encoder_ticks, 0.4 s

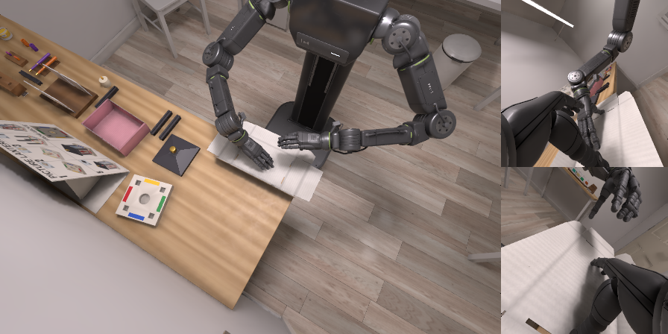R joints 47 29 -58 86 81 -67 -51, 499 -49 796, 1 2 -100, 0 100 2, 81, tips 10 -31 88, 20 111 91, 3 123 92, -13 112 90, -29 99 77. L joints 25 54 -47 122 83 -28 -31, 428 63 888, 22 -49 -84, -34 77 -54, 81, tips 13 11 103, 18 -89 104, 3 -90 106, -11 -90 102, -23 -88 86. Torso joints 694. Base. Camera 869 167 1734, -32 -20 -93, -51 86 -2
2578,2381,1389,3023,2969,1289,1472,81,10,-31,88,20,111,91,3,123,92,-13,112,90,-29,99,77,2328,2660,1516,3433,2989,1728,1694,81,13,11,103,18,-89,104,3,-90,106,-11,-90,102,-23,-88,86,694,0,0,2048

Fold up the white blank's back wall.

2574,2381,1386,3020,2970,1294,1472,81,13,-31,88,22,108,94,4,119,95,-13,111,91,-29,99,77,1955,2464,1692,3365,3378,1763,1000,80,14,11,103,18,-89,104,3,-90,106,-10,-90,102,-23,-88,86,694,0,0,2048
